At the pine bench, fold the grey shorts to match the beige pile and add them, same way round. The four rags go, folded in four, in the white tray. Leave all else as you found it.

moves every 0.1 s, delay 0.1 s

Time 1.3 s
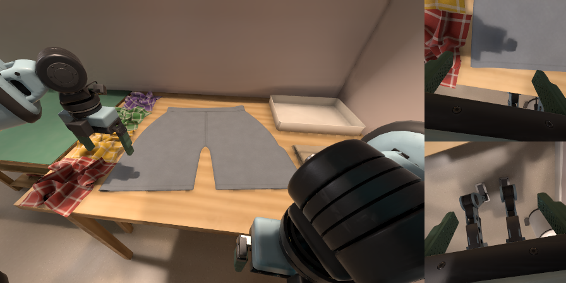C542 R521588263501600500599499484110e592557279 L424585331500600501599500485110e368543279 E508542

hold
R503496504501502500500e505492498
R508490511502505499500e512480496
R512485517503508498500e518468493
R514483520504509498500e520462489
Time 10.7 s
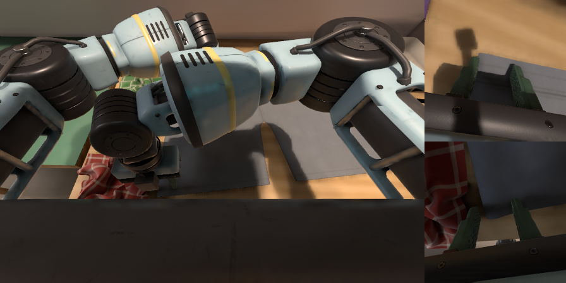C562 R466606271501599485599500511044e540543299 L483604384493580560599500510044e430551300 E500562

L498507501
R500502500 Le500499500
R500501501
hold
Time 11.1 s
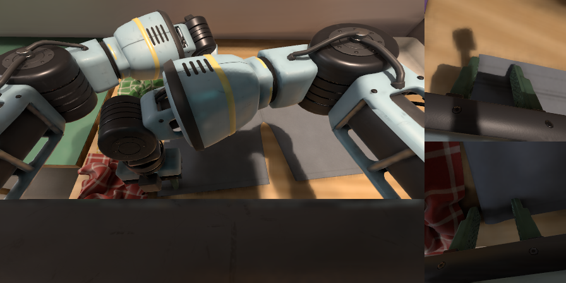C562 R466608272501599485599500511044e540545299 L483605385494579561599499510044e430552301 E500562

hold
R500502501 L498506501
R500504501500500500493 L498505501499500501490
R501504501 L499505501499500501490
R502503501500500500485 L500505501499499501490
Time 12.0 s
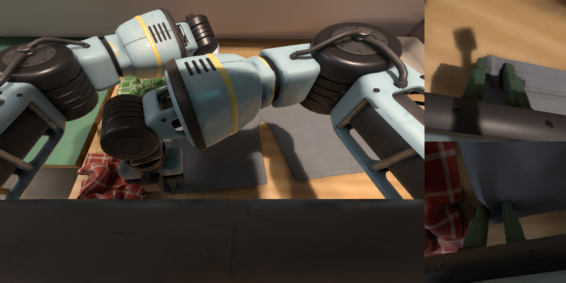C562 R468608272502599485599500511020e541545299 L484605385494579561599500510020e431551301 E500562

R503503500500500500500 L502505501
R503503500500500501496 L502505501499500500492
R504503500 L503505501500500500493
R504504501 L503505501500500500495
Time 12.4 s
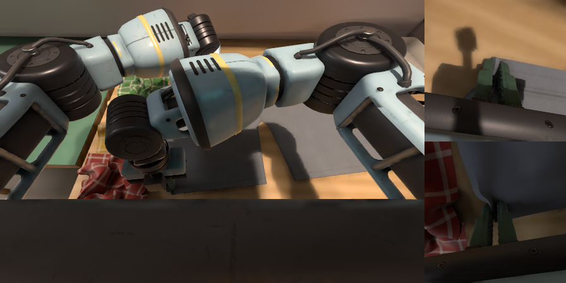C562 R469608272501599486599500510009e542545300 L485605385494579560599500510009e433551301 E500562

R504504501 L504505501
R504503500 L504505501499500500495
hold
R503502500 L502504501
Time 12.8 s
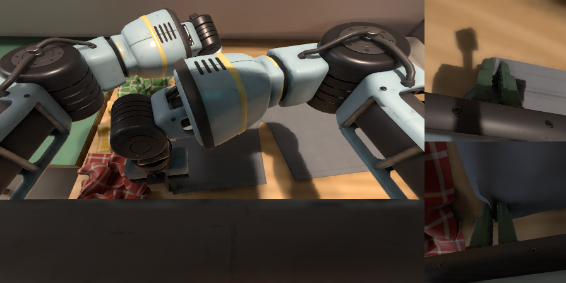C562 R470608272501599486599501510009e544545300 L486605386493579561599500511009e434551301 E500562

R504492501 L504498501
R507482501 L506491501
R510476501e511484502 L508485501
R512475500499500501495e515484502 L508482500
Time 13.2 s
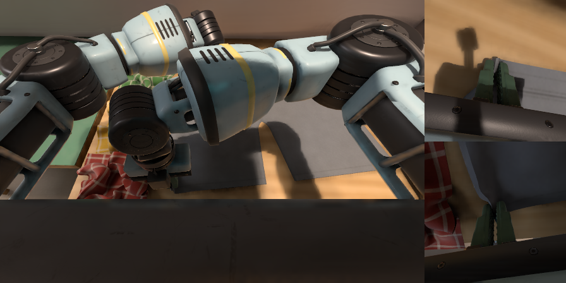C562 R472603272501599485599501510006e545543300 L488603386493580560599500510007e435550300 E500562

R514477501498500501500 L508483500
R517479502498500502500 L509484500
R520482502498500502500 L510486500
R520485502498500502500 L511487500
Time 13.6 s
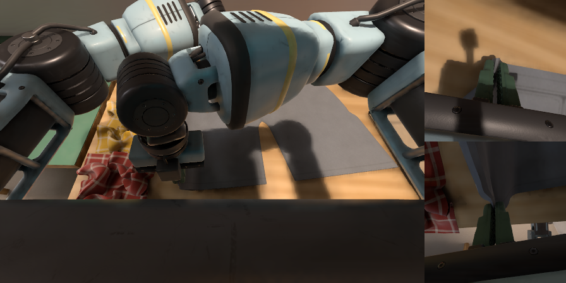C562 R479593273498599483599503510004e553537300 L492595385494580560599500510007e438547301 E500562

R513491501 L507492500
hold
hold
hold
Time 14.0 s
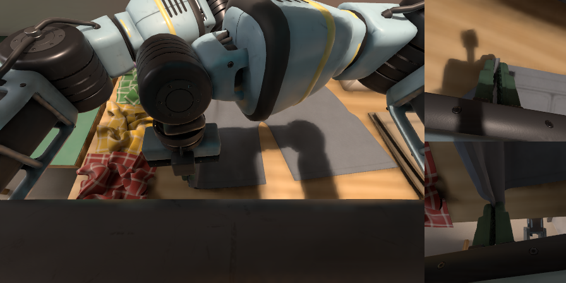C562 R483590273497598482599505510004e560536300 L494592385494580560599500510007e441545300 E500562

hold
hold
hold
R512490501498499503500 L503497500500501500500
R524480503496499506500 L507493500500502500500
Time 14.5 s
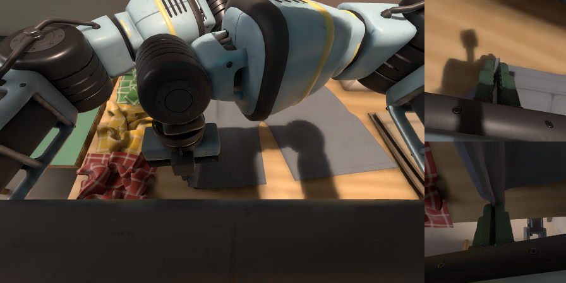C562 R485588273496598481599506510004e563536300 L494592385494580560600500510007e441545300 E500562

R530476503496499507500 L511491501500503500500
R531478503495499506500 L511492501500503500500
R531481503495500506500e544498489 L510492500500503500500
R533484504495500507500e545502486 L509492500500503500500
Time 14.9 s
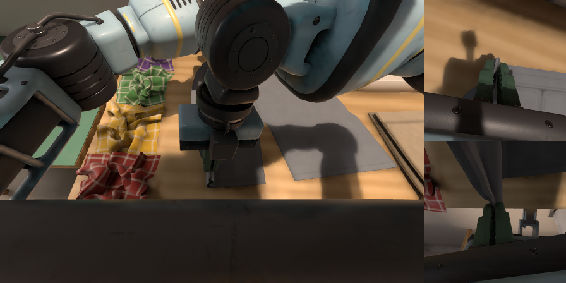C562 R498579275486596474598517510004e582536297 L499589386497580560600500506007e444544300 E500562

R534487504496499507500e545506483 L510492501500503500500e507494498
R535490504495498506500 L510494500500503500500e508494499
R536491504495498506500 L510491501501503500500
R536493504495499506500 L510494500500503500500
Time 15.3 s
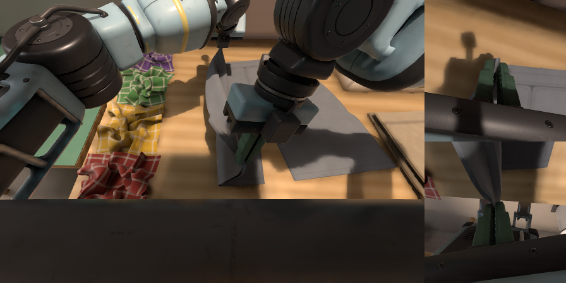C562 R511575276478592468596527510004e596538291 L502586386499580560600500502007e447542300 E500562

R536493505496499507500 L511492501500503500500
R536494505496499507500 L511493501500503500500
R536496504496499506500 L510494501500503500500
R534497504496498505500 L509494500500503500500
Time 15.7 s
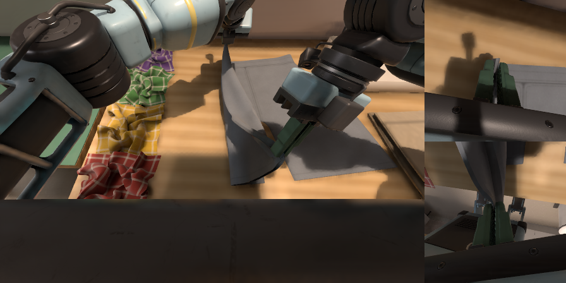C562 R528572278468587462592538509004e617544276 L507583386502580560600500497007e452540299 E500562

R521499503497499503500 L506496500
R507500501
hold
hold
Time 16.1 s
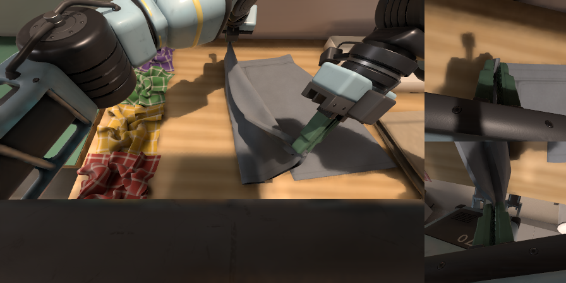C562 R534571279466585459591541509004e621545272 L509582386503580560600500495007e453540298 E500562

hold
hold
L499500500
R498500500500499500500 L496500500 B500499499
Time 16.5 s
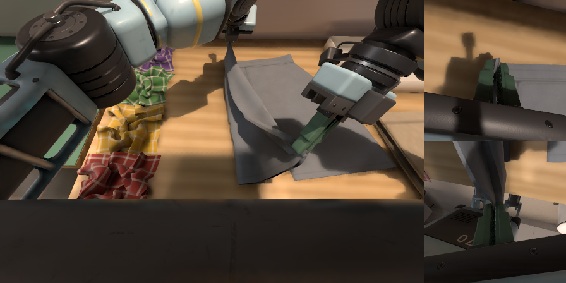C562 R534571279466585459591541509004e621545272 L509582386503580560600500495007e453540298 E500562

R495500500 L492500499 B501498497
R492500499500499500500e495497506 L488500498500499500500 B503496494
R490500499500498501500e493495507 L483501498500498500500 B504495491
R487500499500498501500e490498510 L479501497500498500500 B505493489
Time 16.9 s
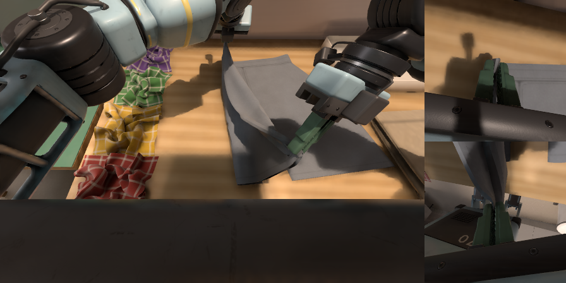C562 R531571279467585459591540511004e619544274 L505581385502580560600500496007e448540299 E500562

R484500498500498500500 L475500495500498500500 B505492487
R482500497500497500500 L471500494500497500500 B506491485
R481499496500496500500 L467499493500496500500e465496501 B507490483
R479500496500496500500 L464501492500496500500e462495499 B507488481
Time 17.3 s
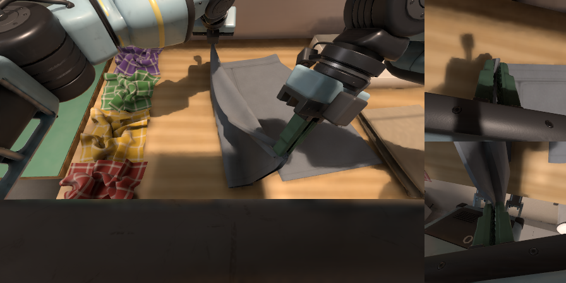C562 R524571278469585457590541515004e613544279 L493581383500579561600500500007e435540300 E500562

R477500496500496501500 L462501491500496500500 B508487480
R476500494500496501500 L461501490499496500500 B508487479
R475500494500496500500 L459500489499496500500 B509487478
R474500494499496500500 L458501488499496500500 B509487478
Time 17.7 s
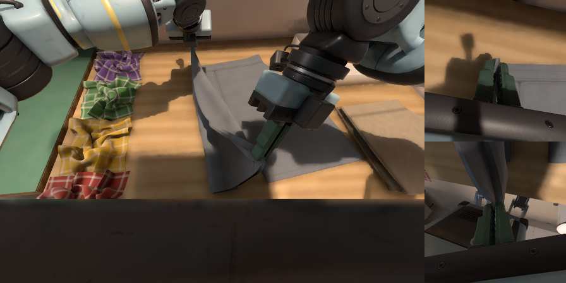C562 R514572275471585456589541520004e604544287 L477582379496580561600500506007e418539299 E500562

R474500493499495500500 L458500487500495500500e461497489 B509486478
R475500492500495500500 L459500487500495500500 B509486478
R476499492500496501500 L460499486500496500500 B508487478
R476499492500496501500 L461500486499496500500 B508487479
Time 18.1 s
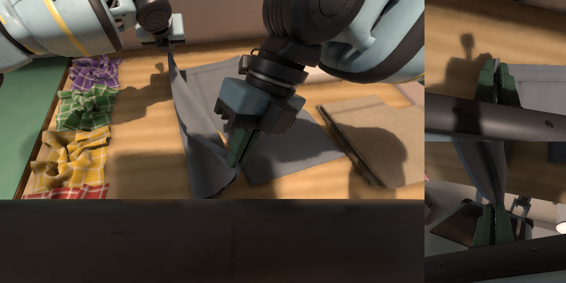C562 R503571272475585453587541526004e592543293 L459581373492579560599500513007e401538294 E500562

R477500492500496500500 L463501485499495500500 B508488480
R479500493500496500500 L467501486500496500500e473497485 B508488481
R481500493500497500500 L469501487500497500500 B507489482
R483500493500497500500 L472499488500497500500 B506490484
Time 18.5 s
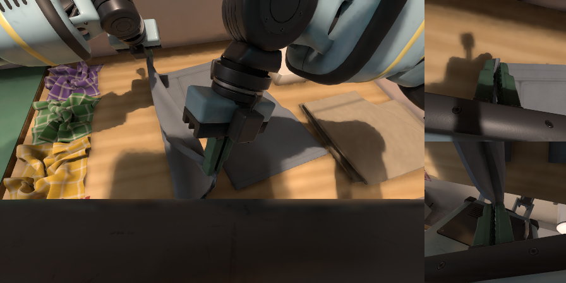C562 R494572269477585452586541531004e581543297 L443582367489579560598500519007e388539288 E500562

R485500493500497500500 L476500489500497500500 B505492487
R487500495 L480500491500498500500 B505494489
R490500496500499501500 L484500493500498500500 B504495491
R493500497500499501500 L488500495 B503496493
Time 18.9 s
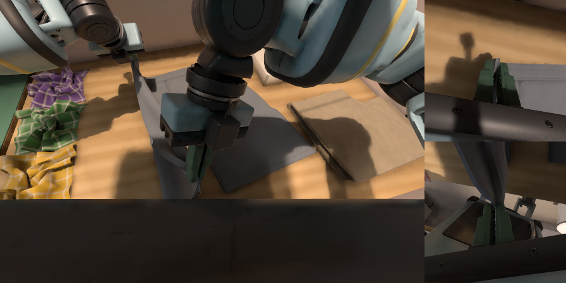C562 R488572267479585452585541534004e574542299 L434582363486579559597500523007e380539283 E500562

R496499497500499500500 L493500497 B501497496
hold
hold
hold
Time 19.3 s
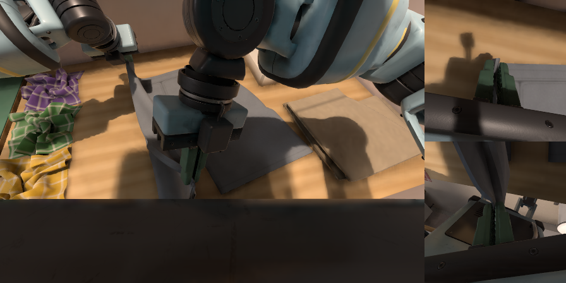C562 R486572266479585451584541535004e572542300 L431582362486579559597500523007e378539282 E500562

hold
hold
hold
hold
hold
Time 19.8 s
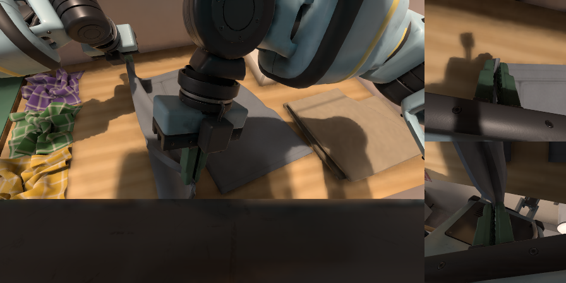C562 R486572266479585451584541535004e572542300 L431582362486579559597500523007e378539282 E500562

hold
hold
hold
R510493504 L508495503500500501500
R521486509501500500500 L515491507
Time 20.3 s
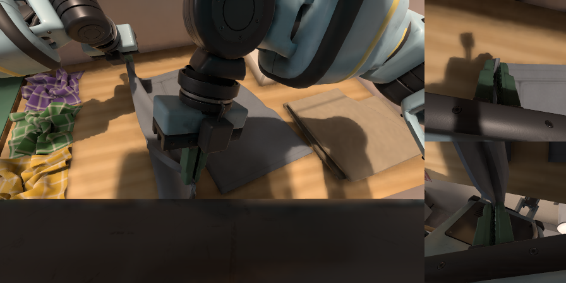C562 R486572266479585451584541535004e572542300 L431582362486579559597500523007e378539282 E500562

R526484511501500501500 L520489509500500501500
R526486510501500501500 L520491509499500502500
R526487511 L519492510
R527489511501500500500 L519493510500500502500
